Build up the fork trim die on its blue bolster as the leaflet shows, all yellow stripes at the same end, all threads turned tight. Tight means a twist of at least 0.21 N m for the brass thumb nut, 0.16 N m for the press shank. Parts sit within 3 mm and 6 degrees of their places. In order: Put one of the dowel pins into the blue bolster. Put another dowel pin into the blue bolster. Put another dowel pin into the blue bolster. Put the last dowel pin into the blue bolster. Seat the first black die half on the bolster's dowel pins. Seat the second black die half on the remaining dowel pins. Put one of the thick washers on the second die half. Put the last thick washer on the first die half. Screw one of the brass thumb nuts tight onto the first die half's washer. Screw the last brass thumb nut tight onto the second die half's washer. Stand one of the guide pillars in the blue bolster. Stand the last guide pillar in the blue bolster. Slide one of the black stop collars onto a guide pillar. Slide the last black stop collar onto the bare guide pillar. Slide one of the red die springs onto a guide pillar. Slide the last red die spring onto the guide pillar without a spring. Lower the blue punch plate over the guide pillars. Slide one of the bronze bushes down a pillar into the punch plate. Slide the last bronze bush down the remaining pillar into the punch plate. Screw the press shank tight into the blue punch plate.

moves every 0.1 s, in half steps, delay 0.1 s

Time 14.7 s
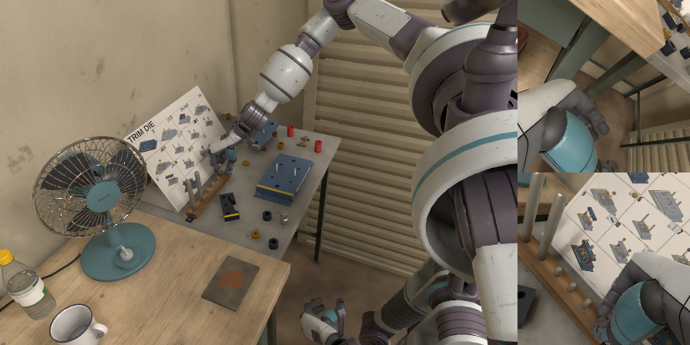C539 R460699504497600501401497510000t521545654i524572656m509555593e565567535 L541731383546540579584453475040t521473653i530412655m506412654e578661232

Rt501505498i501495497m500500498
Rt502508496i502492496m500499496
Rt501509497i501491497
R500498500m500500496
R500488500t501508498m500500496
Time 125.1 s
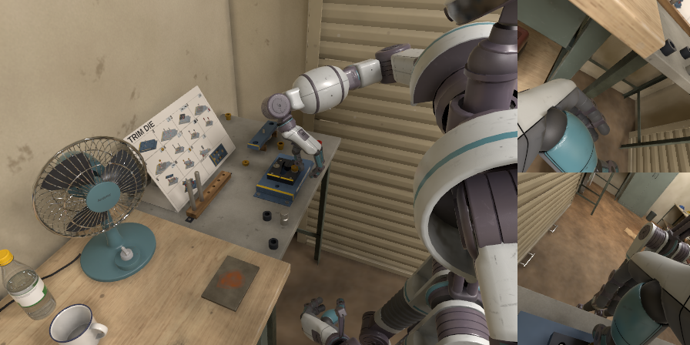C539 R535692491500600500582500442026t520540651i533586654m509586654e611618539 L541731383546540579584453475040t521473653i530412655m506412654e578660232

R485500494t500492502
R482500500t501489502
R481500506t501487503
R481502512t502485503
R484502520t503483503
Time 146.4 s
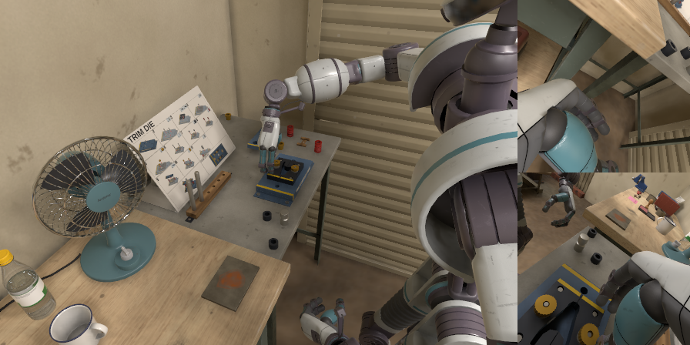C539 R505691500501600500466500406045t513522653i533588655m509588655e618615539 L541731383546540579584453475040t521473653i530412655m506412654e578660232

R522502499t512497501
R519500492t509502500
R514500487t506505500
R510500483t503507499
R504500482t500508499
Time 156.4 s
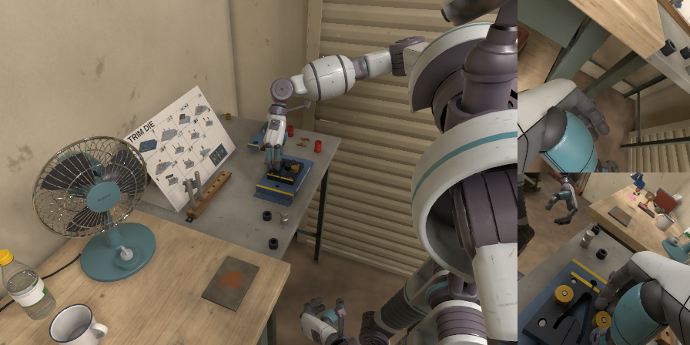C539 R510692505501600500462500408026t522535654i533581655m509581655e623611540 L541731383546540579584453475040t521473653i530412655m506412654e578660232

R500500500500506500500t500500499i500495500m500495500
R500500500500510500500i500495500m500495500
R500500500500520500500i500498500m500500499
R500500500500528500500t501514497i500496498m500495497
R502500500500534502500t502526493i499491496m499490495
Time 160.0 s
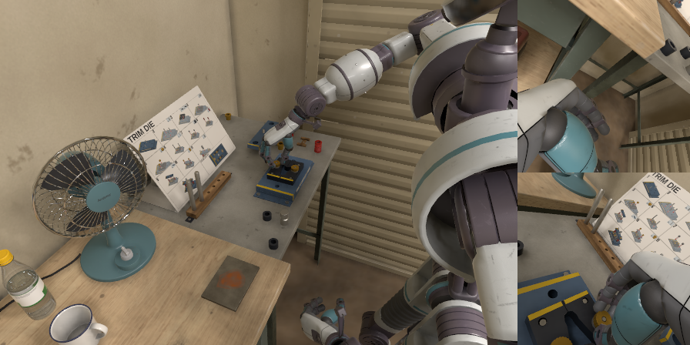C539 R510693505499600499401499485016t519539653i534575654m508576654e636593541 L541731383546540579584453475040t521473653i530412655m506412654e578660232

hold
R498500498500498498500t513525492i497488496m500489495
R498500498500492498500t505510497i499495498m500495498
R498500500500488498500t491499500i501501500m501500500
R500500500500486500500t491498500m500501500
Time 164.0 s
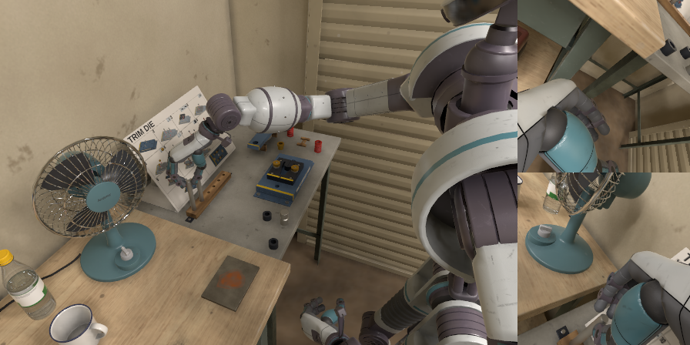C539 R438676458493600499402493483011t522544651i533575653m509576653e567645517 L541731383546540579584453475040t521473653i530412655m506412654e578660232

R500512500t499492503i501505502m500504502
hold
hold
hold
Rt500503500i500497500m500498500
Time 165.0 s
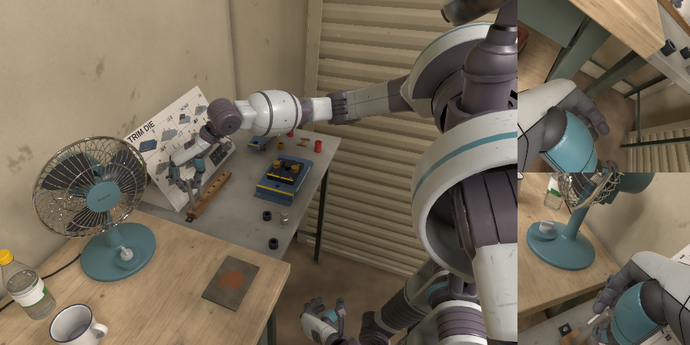C539 R438678458493600499402493483008t521543654i534572655m509572655e567646517 L541731383546540579584453475040t521473653i530412655m506412654e578660232

Rt500501499i499497499m500499499
Rt501506498i499497498m500498498
Rt501512496i498496498m500496497
Rt502516495i499494498m500494497
R500496500
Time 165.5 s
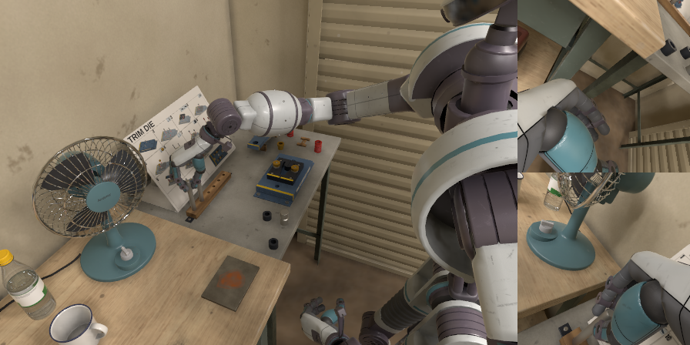C539 R438678458493600499402493483005t521545653i534570655m509571654e567646517 L541731383546540579584453475040t521473653i530412655m506412654e578661232

R500484500i499492497m499493497
R502470500e497482510
R515458506t501513496
R535456512
R566464522
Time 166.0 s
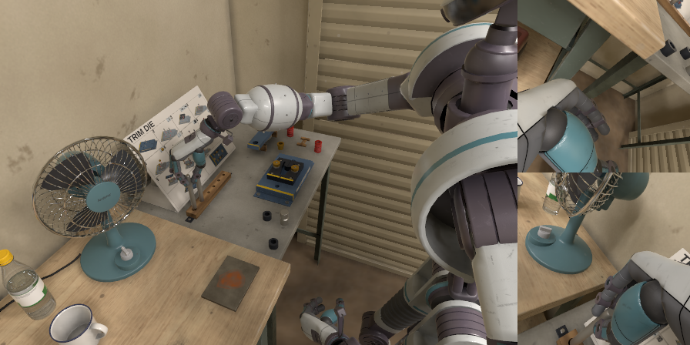C539 R443670459493600499402493483003t521546653i534568654m508571654e569642520 L541731383546540579584453475040t521473653i530412655m506412654e578660232

R593474533
R606482539
R610490537
R610496537
R610500537
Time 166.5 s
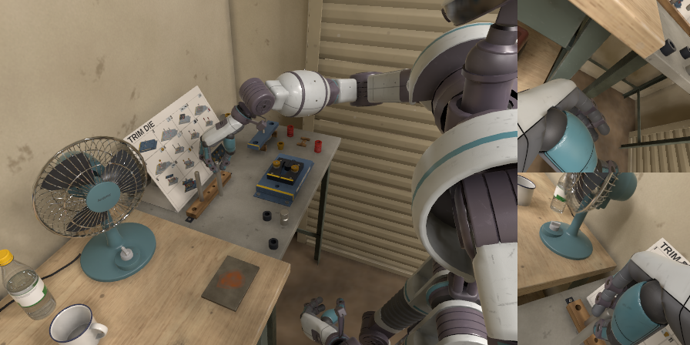C539 R468667468492600499402492483003t521546653i534568654m508571654e594633532 L541731383546540579584453475040t521473653i530412655m506412654e578660232

R610502539
R612504537
R612508537
R606510537
R595510533
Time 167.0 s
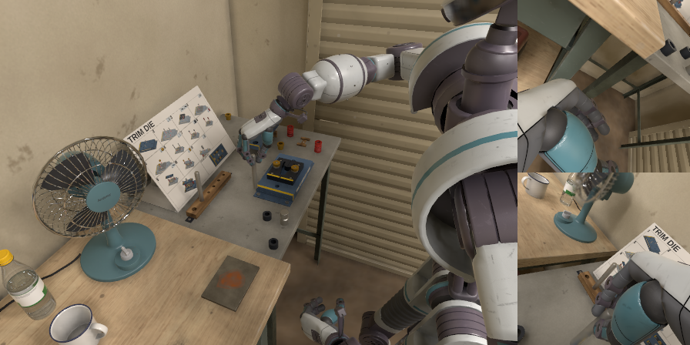C539 R496668478492600499402492483003t521546653i534568654m508571654e625609540 L541731383546540579584453475040t521473653i530412655m506412654e578660232

R577510527
R554508518
R533506512
R515502508
hold
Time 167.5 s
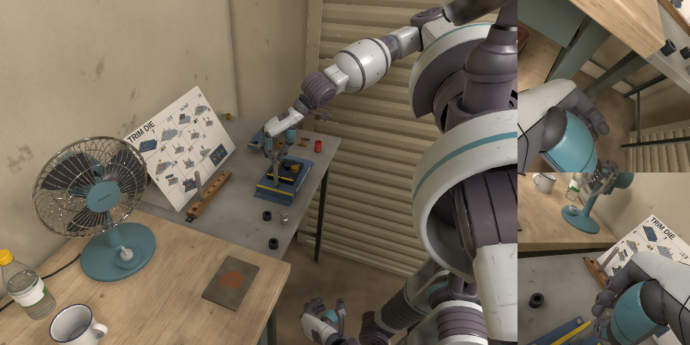C539 R509670483492600499402492484003t521546653i534568654m508571654e637589541 L541731383546540579584453475040t521473653i530412655m506412654e578660232

hold
hold
R502502500
R504506498500500502500
R506508499500500504500
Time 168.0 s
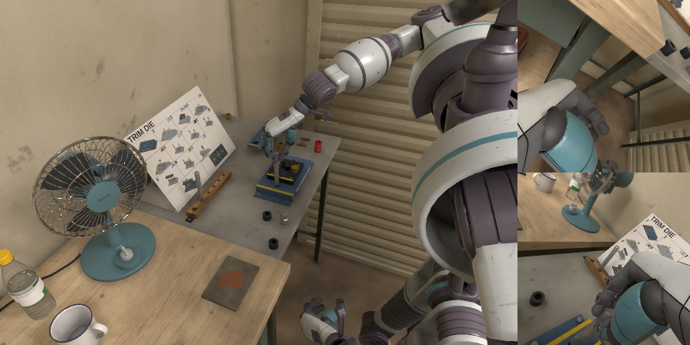C539 R509671483492600499402492484003t521546653i534568654m508571654e637589541 L541731383546540579584453475040t521473653i530412655m506412654e578660232

R504506500
R502504500
R500504500
R500504500
R500504500
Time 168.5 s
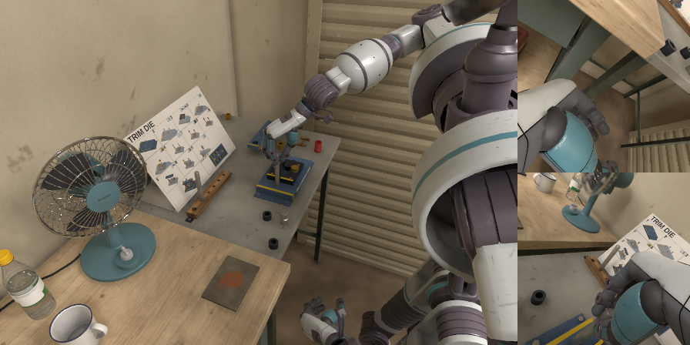C539 R510673483491600499402491484003t521546653i534568654m508571654e637588541 L541731383546540579584453475040t521473653i530412655m506412654e578660232

R500506500
R500510500
R500510500
R500510500
R500510500
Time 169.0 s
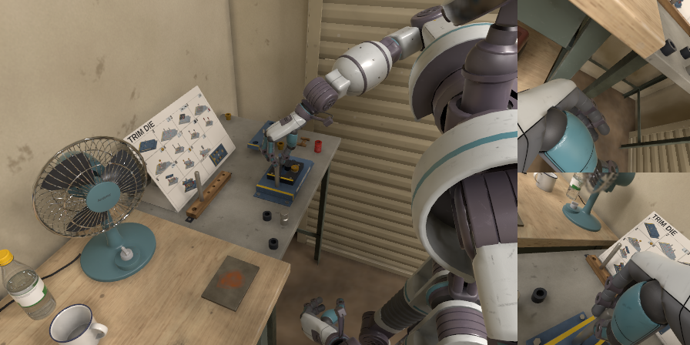C539 R510675483491600499402491484003t521546653i534568654m508571654e637590541 L541731383546540579584453475040t521473653i530412655m506412654e578660232

R500512500
R500510500
R500510498
R500510498
R500508500
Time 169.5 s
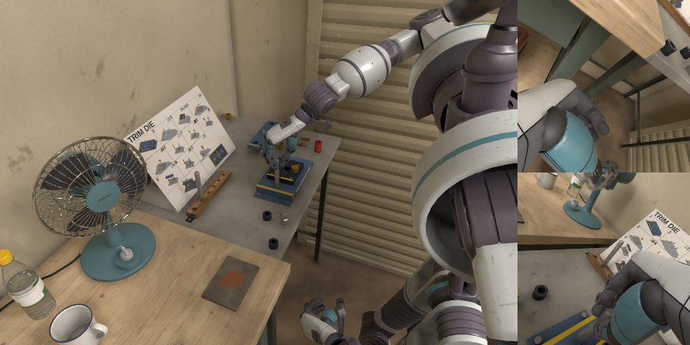C539 R510678482491600499402491484003t521546653i534568654m508571654e636592541 L541731383546540579584453475040t521473653i530412655m506412654e578660232

R500504500
hold
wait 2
R500504500500498500500t500510497i498496499m500495498
R500502500500494500500t500503499i499499499m500498499
R500502500500492500500t500499500i501500500m500501500
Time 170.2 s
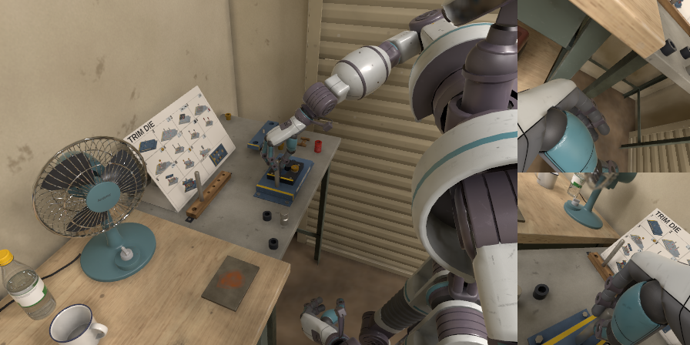C539 R510679482491600499402491483003t521546653i534569654m508571654e636592541 L541731383546540579584453475040t521473653i530412655m506412654e578660232

R500504502500492500500i501500500
R500502502500494500500t500499500i500501500m500501500
R500502500500494500500t500499500m500501500
R500500500500492500500t500497500i500503500m500503500
R500498500500492500500t500493500i500509500m500508500
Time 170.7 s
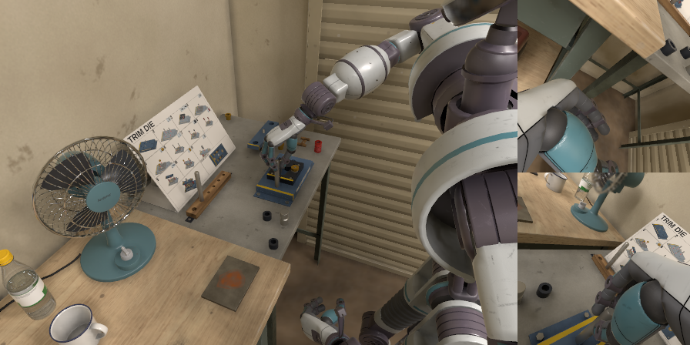C539 R510679482491600498404491475008t521543653i535571654m508573654e637592541 L541731383546540579584453475040t521473653i530412655m506412654e578660232

R500488500t500490500i500514500m501512500
R500474500i499511500m501509500
R498454500i499505500m501504500
R490444497
R462448494500502498500
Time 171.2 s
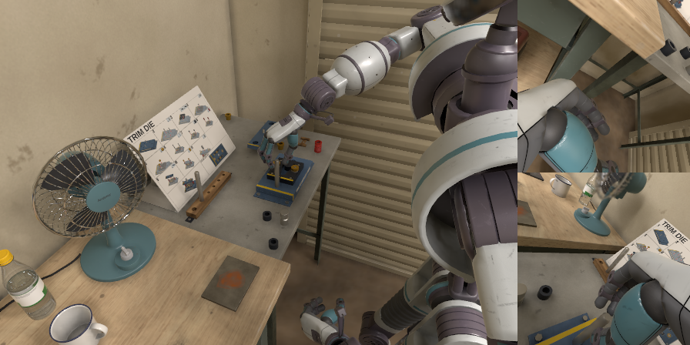C539 R509670482491600498404490473030t521533653i534584654m509584654e637588541 L541731383546540579584453475040t521473653i530412655m506412654e578660232

R433460490
R405474487500504498500e420622499
R391482485500506500500
R385488483500506500500
R387494481
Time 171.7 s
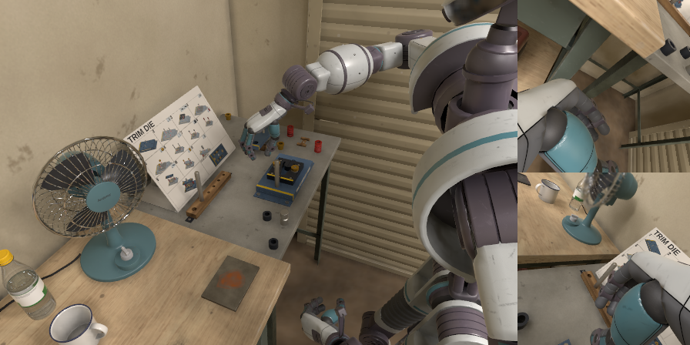C539 R486664479492600497403492477030t521533653i534584654m509584654e617615539 L541731384546540579584453475040t521473653i530412655m506412654e578661232

R387498481502506500500
R385502481502506500500
R385506483502506500500
R389508483502506500500
R403510485
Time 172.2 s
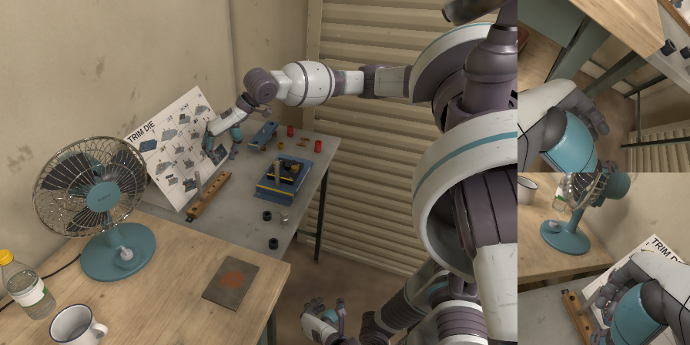C539 R460664474494600498402493480030t521533653i534584654m509584654e587634530 L541731383546540579584453475040t521473653i530412655m506412654e578661232

R421510487502504502500
R445510492
R466510496
R484506500
R496502502500502500500
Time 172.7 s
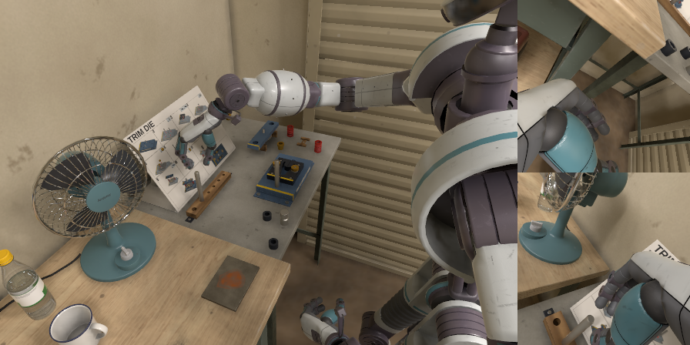C539 R444666472494600499402493482030t521533653i534584654m509584654e574639524 L541731383546540579584453475040t521473653i530412655m506412654e578660232

hold
hold
R499504492t500502500i500499500m500499500
R498510484t500501500
R498520484t501505500i500499500m500498500
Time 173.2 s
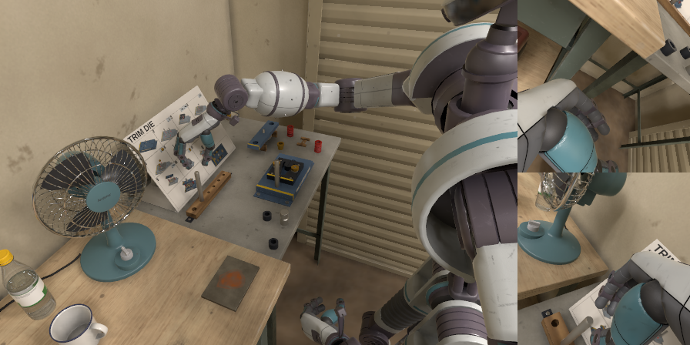C539 R444667471494600499402494483029t521534653i534583654m509583654e574639524 L541731383546540579584453475040t521473653i530412655m506412654e578660232

R497530488500500502500t500501500m500499500e502508496
R499540494
R500544498t500504499i500497500m500498500
R500536500t500501500i500499500m500499500
R500524500
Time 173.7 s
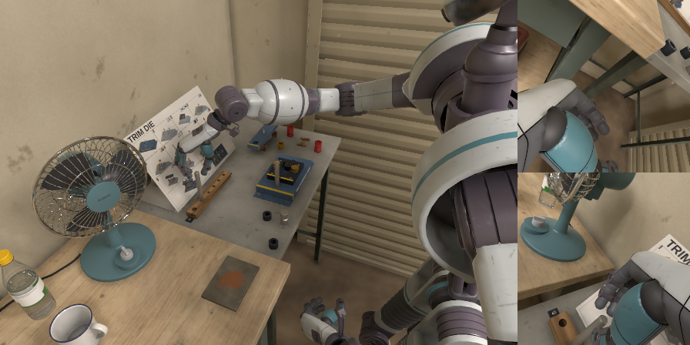C539 R444676469493600498402493483023t522537653i534581654m509581654e575642522 L541731383546540579584453475040t521473653i530412655m506412654e578660232

Rt500505499i500498499m500497499
R500504500t500499500i500499500m500499500
Rt500501500
Rt500497501i500500501
Rt500499500m500499500
Rt500503500i500496500m500496500
Rt500504500i500494500
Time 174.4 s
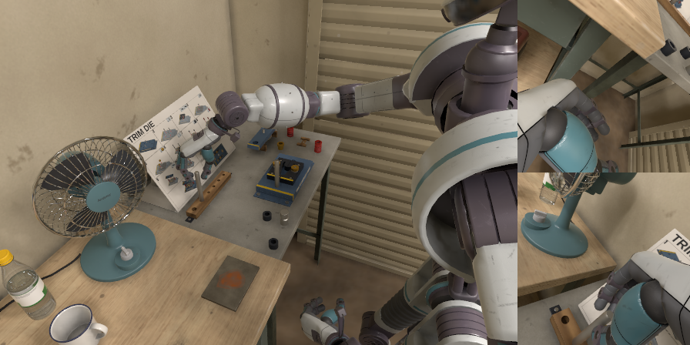C539 R443678469493600498402493483021t521538653i534580655m509579654e576643522 L541731383546540579584453475040t521473653i530412655m506412654e578660232

Ri500494500m500496500
Rt500503500i500494500m500495500
Rt500504500i500494500
Ri500494500m500495500
Rt500499500i500494500m500495500
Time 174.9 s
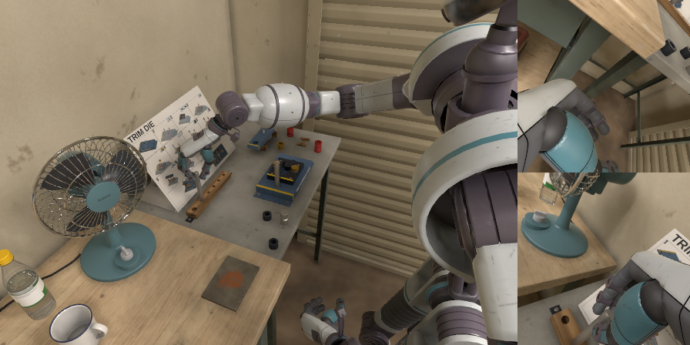C539 R443678469493600498402493483008t522543653i534571655m509572654e576643522 L541731383546540579584453475040t521473653i530412655m506412654e578660232

Rt500502499i499498499m500499499
Rt501509497i499497498m499498498
Rt501516496i499496498m499497498
Rt502515496i499494498m499495498
R500498500
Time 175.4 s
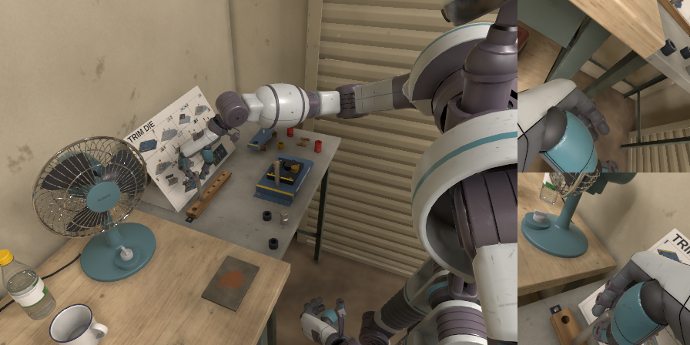C539 R443678469493600498402493483004t522545653i534569655m509571654e576643522 L541731383546540579584453475040t521473653i530412655m506412654e578660232

R500488500t501512496i498492497m500493497
R502474500
R511462505500496500500
R525456513500488500500
R549458530500478500500
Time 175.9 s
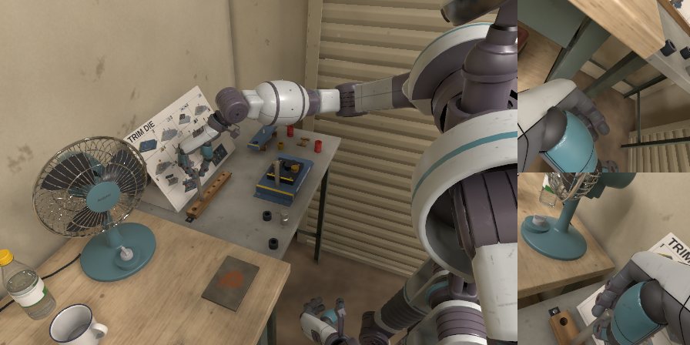C539 R446672470493600498402493480003t522545653i534568655m509571654e577640525 L541731383546540579584453475040t521473653i530412655m506412654e578660232

R569464544500468500500
R586472554500462500500
R590474559500460500500
R592480559498458498500
R592484557498458498500
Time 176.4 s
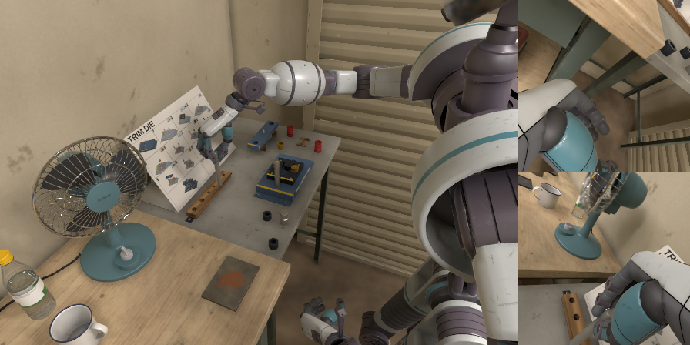C539 R464665481493600497412492453003t522545653i534568654m509571654e597626536 L541731383546540579584453475040t521473653i530412655m506412654e578660232

R592484557498458498500
R594486557498458498500
R594490559498458496500
R592494559500456496500
R592496559500456498500
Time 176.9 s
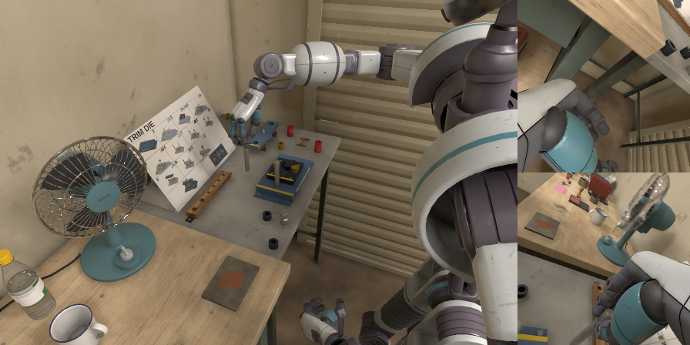C539 R490661497495600494439493421003t522545653i534568654m509571654e616612540 L541731383546540579584453475040t521473653i530412655m506412654e578660232

R592498559498458498500
R594500559498458496500
R592506557500458496500
R590512557500458498500
R586520554500460498500
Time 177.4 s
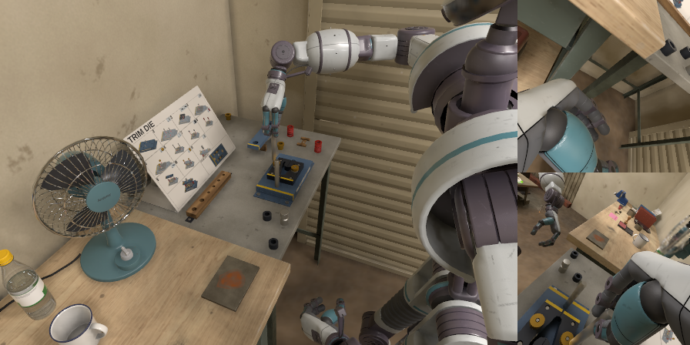C539 R512661510497600493468492406003t522545653i534568654m509571654e629600541 L541731383546540579584453475040t521473653i530412655m506412654e578660232

R573528545500466496500
R554532535500474496500
R532530520500484496500
R515524510500492498500
R506514503
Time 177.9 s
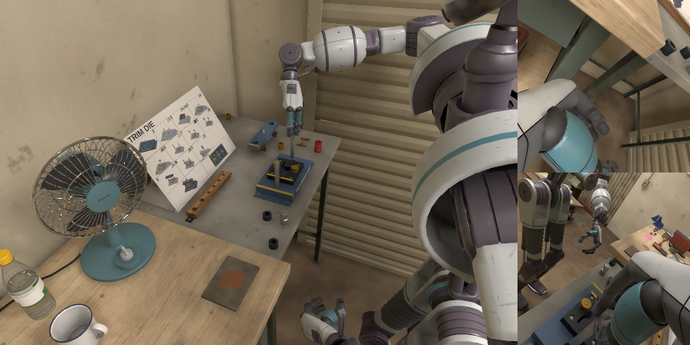C539 R526668519499600492490492401003t522545653i534568654m509571654e632596541 L541731383546540579584453475040t521473653i530412655m506412654e578660232

hold
R500498500500500498500
hold
hold
hold
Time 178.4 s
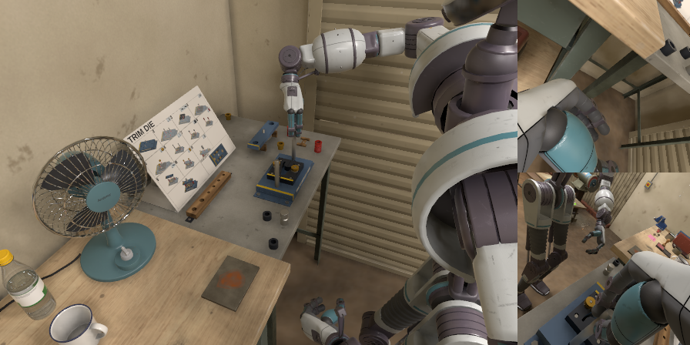C539 R526669520500600492491492401003t522545653i534568654m509571654e632597541 L541731383546540579584453475040t521473653i530412655m506412654e578660232

R502504502498500502500
R502506504496500504500
R502506504
R502506504
hold
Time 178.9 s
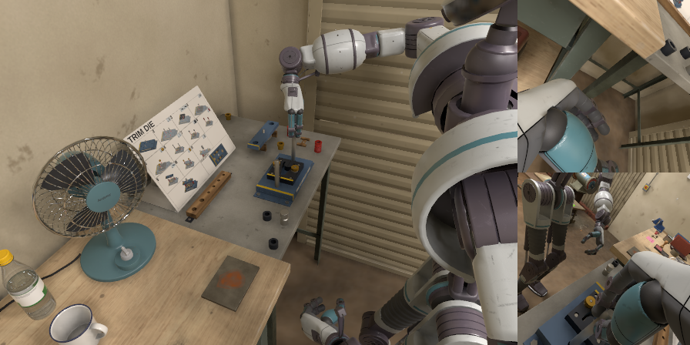C539 R527671520498599490491490401003t522545653i534568654m509571654e632597541 L541731383546540579584453475040t521473653i530412655m506412654e578660232

R500504500
R500504498
R500506498
R500508500
R500510500
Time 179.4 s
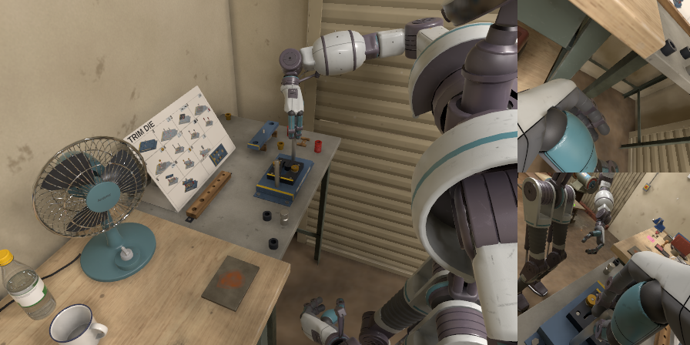C539 R527672520499600490491490401003t522545653i534568654m509571654e632598541 L541731383546540579584453475040t521473653i530412655m506412654e578660232

R500512500
R500510500
R500510500
R500510498
R500512498
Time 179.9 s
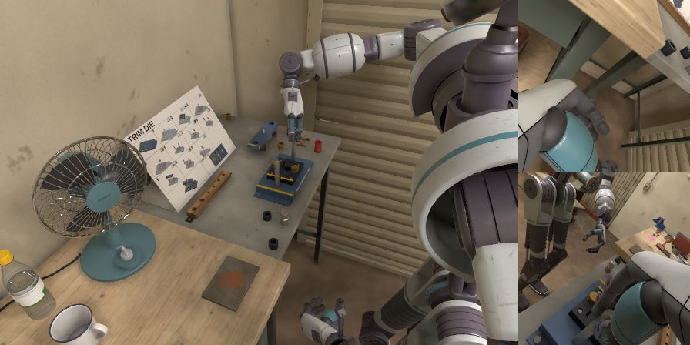C539 R527676520499599490491490401003t522545653i534568654m509571654e632599541 L541731383546540579584453475040t521473653i530412655m506412654e578660232

R500510500
R500508500
R500506500
hold
hold
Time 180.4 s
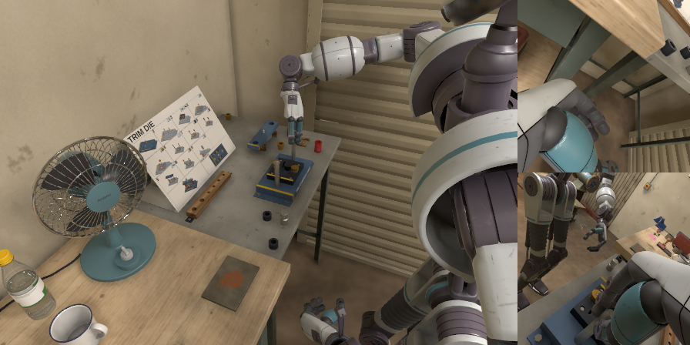C539 R527678520499599490491490401003t522545653i534568654m509571654e631600541 L541731383546540579584453475040t521473653i530412655m506412654e578660232

R500502500500504500500t500509497i499495498m500494497
R500502500500506500500t500503499i500498499m500498499
R500502500500506500500t500499500i500501500m500501500
R500502500500506500500
R500502500500508500500i500501500m500501500
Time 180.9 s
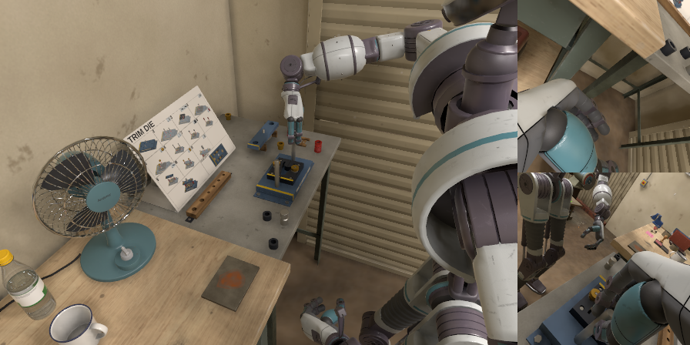C539 R527678520498600490487490401006t521544653i534569654m509572654e632599541 L541731383546540579584453475040t521473653i530412655m506412654e578660232

R500502500500508500500t500499500i500501500m500501500
R500502500500508500500t500497500i500504500m500503500
R500498500500506500500t500492500i500510500m500507500
R500486500500504502500t500489500i499515500m500512500
R500470500t500488500i499513500m500511500
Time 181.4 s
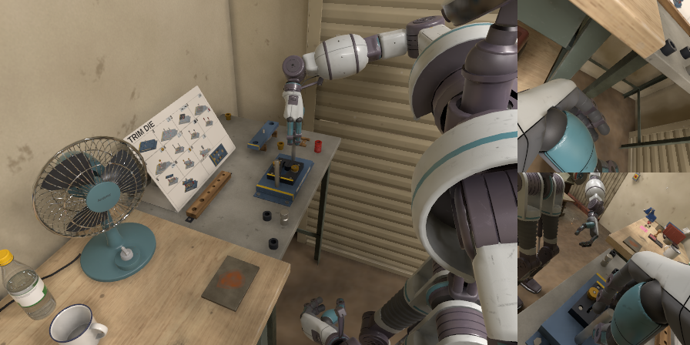C539 R527677520498600490481490402022t521536653i534579654m509580654e634595541 L541731383546540579584453475040t521473653i530412655m506412654e578660232

R500448496500502500500t500489500i500511500m500510500
R495432487500506500500t500494500m500505500
R485432460500516500500i500503500
R472446430500528498500
R465468405502536498500
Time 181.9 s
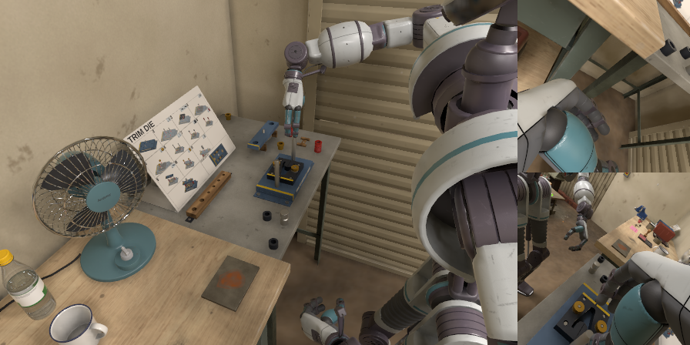C539 R523662510497600492467492406042t521526653i534589654m509589654e637587541 L541731383546540579584453475040t521473653i530412655m506412654e578660232

R460484397502542500500
R458498392500544500500
R458508392500544500500
R458518392500542500500
R458524392500542502500e470562501
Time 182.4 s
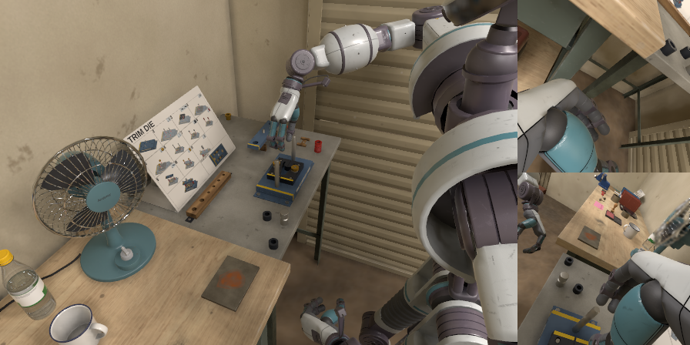C539 R512663483498600496434495425042t521526653i533589654m509589654e635592541 L541731383546540579584453475040t521473653i530412655m506412654e578660232

R458534394500540502500e462574500
R457542398500540502500e452590494
R461554405502538502500e446612484
R464568413502534500500e446620478
R470582428500528502500e455616469
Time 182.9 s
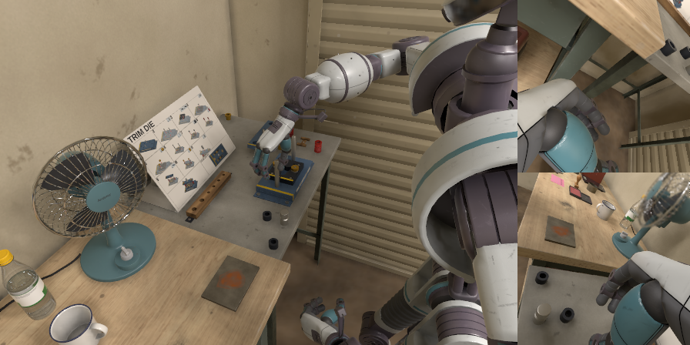C539 R503675461498600498414497448042t521526653i533589654m509589654e622617538 L541731383546540579584453475040t521473653i530412655m506412654e578660232

R476590445500522502500e470604464
R488592466500514502500e488578468
R494578485502506502500
R498560498
R500538498
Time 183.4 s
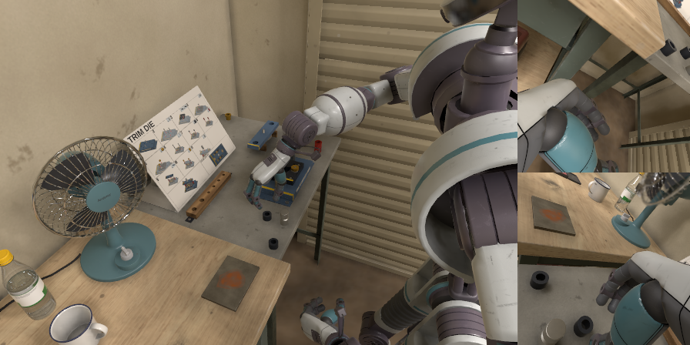C539 R500696454497600498409497458042t521526653i533589654m509589654e618635532 L541731383546540579584453475040t521473653i530412655m506412654e578661232

R500518500
hold
hold
hold
R501506492t500503500i500497500m500498500
R500512486t501504500i500499500m500499500
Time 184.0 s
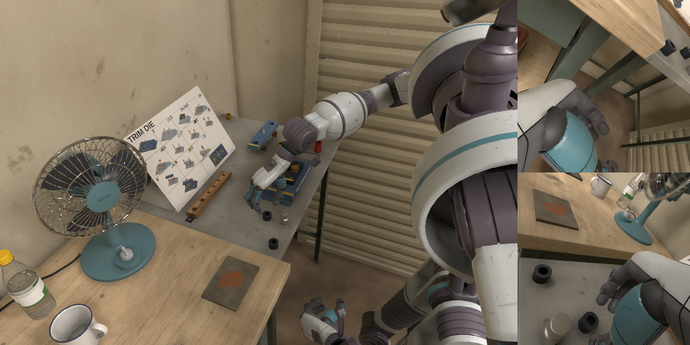C539 R500698453497600499409496458041t521527653i533589654m509589654e618636531 L541731383546540579584453475040t521473653i530412655m506412654e578661232

R500524486t500501500
R499530490t500501500i500499500
R501528494t500506499i500496499m500497499
R500520498t500499500i500501500m500500501
R502512500t500504500i500499500m500498500
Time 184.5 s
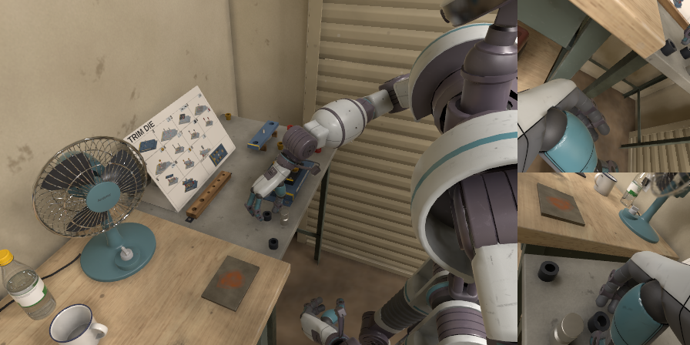C539 R500704451497600499409496458033t521532652i533586654m509586654e618641529 L541731383546540579584453475040t521473653i530412655m506412654e578661232

Rt500497501i500501501m500500501
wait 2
Rt500502500i500498500m500498500
Rt500505500i500494500m500494500
Rt500505500
Rt500505500i500494500m500494500
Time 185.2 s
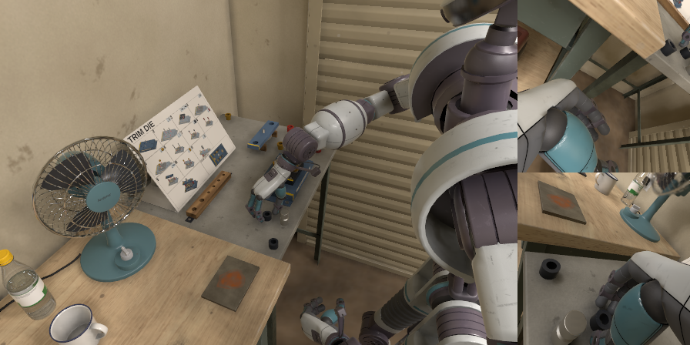C539 R500705451497600499409496458029t521533653i534583655m509583655e618641529 L541731383546540579584453475040t521473653i530412655m506412654e578661232

Rt500504500i500494500m500494500
Rt500504500i500494500m500494500
Rt500500499i500498500m500499500
Rt500505499i500498499m500498499
Rt501510497i499497498m500496497
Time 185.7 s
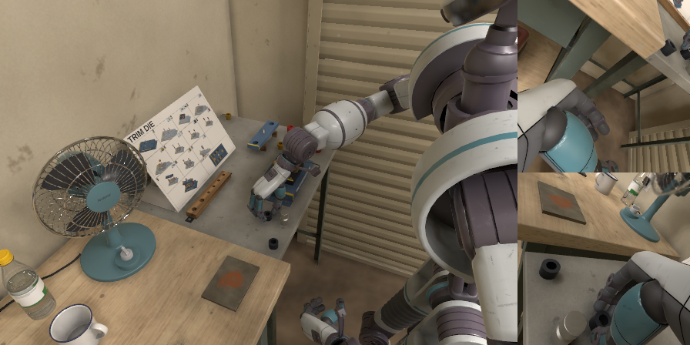C539 R500705451497600499409496458022t521535653i534577655m509578655e618641529 L541731383546540579584453475040t521473653i530412655m506412654e578661232

Rt501513497i499495498m500494497
R500498500
R500488502500502500500i499494498
R500474504500504500500
R504452515500508500500i499494499
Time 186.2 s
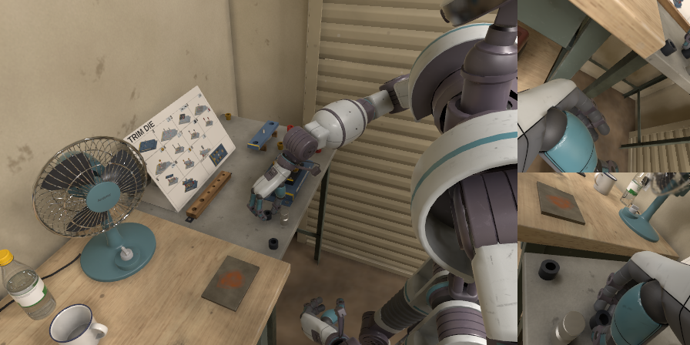C539 R500703451497600499409497459019t522537653i534577654m509577654e618640529 L541731383546540579584453475040t521473653i530412655m506412654e578661232

R509432527500514500500
R513418542500524500500
R516416550500530498500
R519416559500532498500
R519420563500534500500
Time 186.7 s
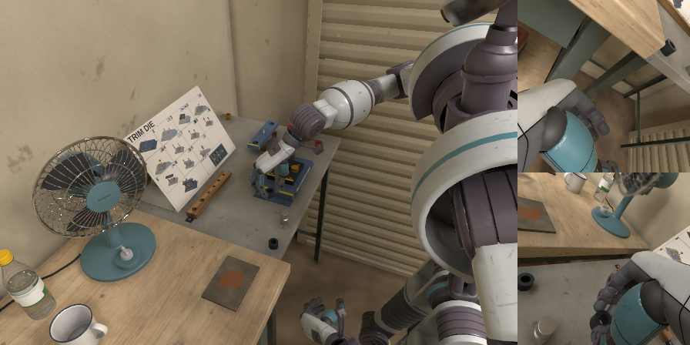C539 R503683462497600499402497479019t522537653i534577655m509577654e624626535 L541731383546540579584453475040t521473653i530412655m506412654e578661232

R518426567500538500500
R520434567500538500500
R519448563500536500500
R516466556502532498500
R511484542502524498500
